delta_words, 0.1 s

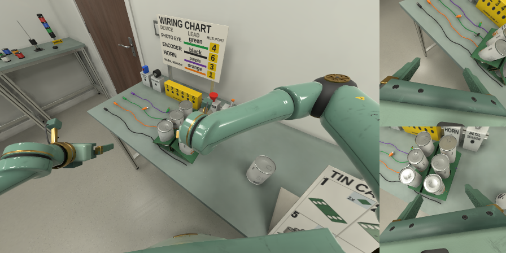R 27 391 305, 1 80 59, 100 0 -1, 104. L -348 429 284, 0 74 68, 100 0 0, 106. Base. Camera 1448, 0 75 66, 100 0 0

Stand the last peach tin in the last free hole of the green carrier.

R right 11 up 10 near 16 tipaway 0 L right 0 tipaway 0 B500500500
